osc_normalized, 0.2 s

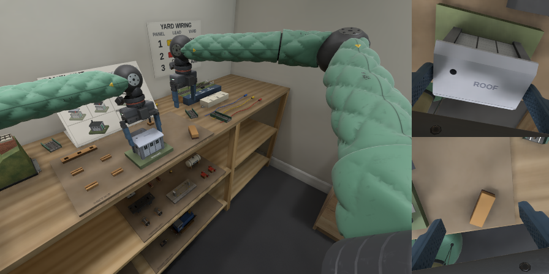R 830 -333 160, 0 0 -100, 37 -93 0, 92. L 746 -131 95, -16 -5 -99, 31 -95 0, 110. Camera 141 -47 481, 72 -40 -57, -49 -87 0

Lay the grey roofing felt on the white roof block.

[0.041, 0.146, -0.084, 0.000, 0.000, 0.000, -0.67, 0.000, 0.005, 0.085, 0.000, 0.000, 0.000, -1.00]
